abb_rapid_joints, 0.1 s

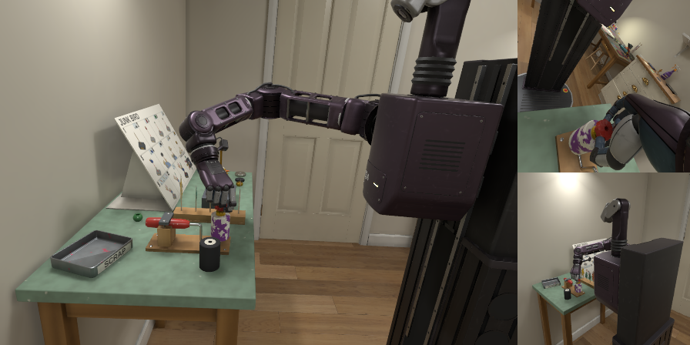R joints 95 31 -106 89 133 -71 -89, 440 -39 97, 1 1 -100, -69 72 0, 13, tips 14 22 91, 15 57 92, 6 37 53, -9 36 47, -18 35 43. Torso joints 604. Base. Camera 338 602 400, 3 -95 -30, -100 -5 7
MoveAbsJ [95.4,30.9,-106.3,88.6,133.1,-71.2,-88.5], vmax, fine, tool0;
g_MoveTo 12.6;
Set_thumb [13.7,21.8,90.5];
Set_index [14.9,56.6,92.1];
Set_middle [5.6,37.3,53.2];
Set_ring [-8.6,35.6,46.9];
Set_little [-18.2,34.6,42.7];
Set_torso [604.2];
Set_base [0.0,0.0,0.0];

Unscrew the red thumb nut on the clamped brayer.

MoveAbsJ [96.1,33.8,-107.0,92.1,132.2,-65.2,-79.8], vmax, fine, tool0;
g_MoveTo 15.8;
Set_thumb [13.7,18.8,90.5];
Set_index [14.9,59.6,92.1];
Set_middle [5.7,37.4,53.2];
Set_ring [-8.7,34.2,46.9];
Set_little [-17.8,34.6,42.6];
